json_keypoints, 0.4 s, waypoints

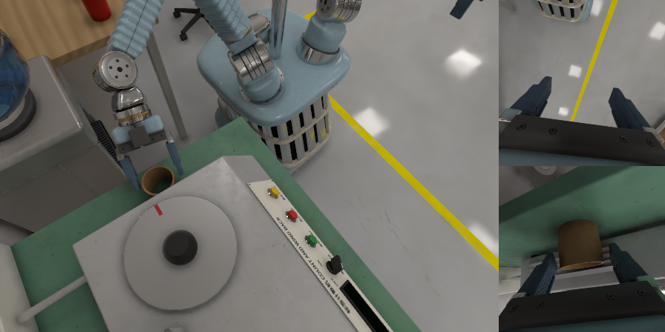R 257 -644 791, 70 -23 -67, 32 95 1, 85. L 424 202 892, 0 0 -100, 0 100 0, 94. Camera 593 -679 1390, -34 30 -89, 66 75 0
{"right": {"points": [173.0, -615.6, 871.6, 240.6, -693.4, 790.7, 274.2, -593.9, 791.3]}, "left": {"points": [424.6, 202.0, 1012.2, 424.4, 259.0, 892.2, 424.4, 145.0, 892.2]}}

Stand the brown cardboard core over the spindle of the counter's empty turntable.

{"right": {"points": [188.1, -620.1, 853.1, 256.8, -693.7, 772.3, 287.2, -603.7, 772.1]}, "left": {"points": [424.4, 202.2, 1012.3, 424.2, 259.2, 892.3, 424.2, 145.2, 892.3]}}
